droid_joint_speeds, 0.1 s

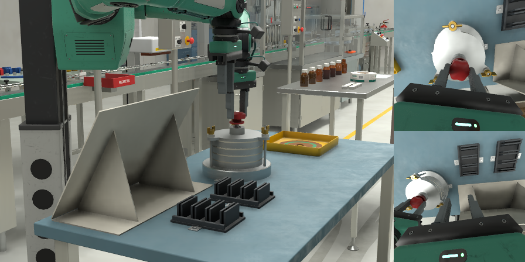R joints 108 73 -113 131 -90 82 -98, 425 -333 271, 0 0 -100, -42 -91 0, 39. L joints 85 -4 -102 89 85 -78 45, 466 -166 175, 0 0 -100, -75 -66 0, 42. Torso joints 787. Base. Camera 342 -1879 477, 0 98 -20, 100 -1 0

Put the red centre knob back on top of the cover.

[0.00, 0.00, 0.00, 0.00, 0.00, 0.00, 0.00, 0.64, -0.03, -0.02, -0.04, -0.05, -0.01, 0.02, -0.38, 0.71, -0.002, 0.000, 0.000, 0.00]
